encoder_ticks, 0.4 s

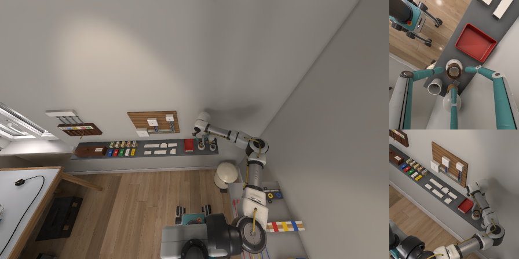R joints 91 28 -95 90 90 -85 60, 637 -95 101, 0 0 -100, 100 2 0, 65, tips 0 -39 200, 34 20 200, -34 19 199. Torso joints 402. Base. Camera 64 -9 1058, 59 -2 -81, -5 -100 0
3080,2371,965,3072,3068,1081,2734,65,0,-39,200,34,20,200,-34,19,199,402,0,0,2048

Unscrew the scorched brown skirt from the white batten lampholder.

3069,2372,967,3074,3056,1088,3318,65,0,-39,199,34,20,200,-33,19,199,403,0,0,2048
